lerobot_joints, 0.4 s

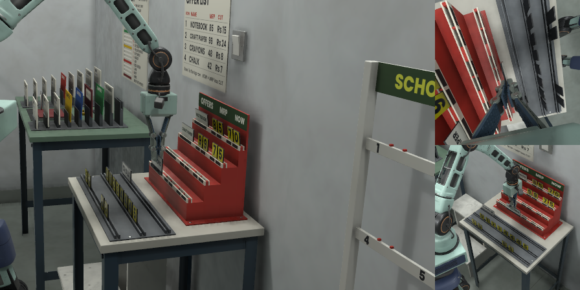R joints -32 42 -17 103 18 38 -102, 498 162 124, 0 -1 -100, -96 -29 0, 3. Torso joints 434. Base. Camera 509 -1495 572, 10 97 -24, 99 -9 5
{"j1.pos": -32.4, "j2.pos": 42.1, "j3.pos": -17.1, "j4.pos": 102.8, "j5.pos": 17.9, "j6.pos": 37.9, "j7.pos": -101.6, "grip.pos": 2, "t1.pos": 434.0, "forward.pos": 0.0, "left.pos": 0.0, "turn_left.pos": 0.0}

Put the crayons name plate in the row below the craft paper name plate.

{"j1.pos": -39.3, "j2.pos": 45.6, "j3.pos": -18.8, "j4.pos": 88.9, "j5.pos": 17.5, "j6.pos": 48.6, "j7.pos": -92.8, "grip.pos": 0, "t1.pos": 433.1, "forward.pos": 0.0, "left.pos": 0.0, "turn_left.pos": 0.0}
